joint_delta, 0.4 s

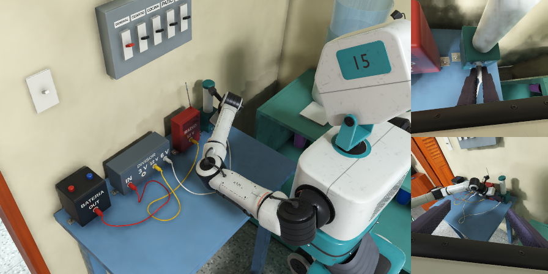R joints -19 71 83 119 -46 89 14, 301 -324 394, 58 71 -39, 60 -70 -39, 128. L joints 75 1 -73 66 -130 70 72, 641 -92 50, 49 -27 -83, 7 -94 34, 11. Torso joints 275. Base. Camera -210 812 1111, 52 -52 -68, -69 -72 1

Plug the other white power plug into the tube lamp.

L501501501501502502499516 B500500500
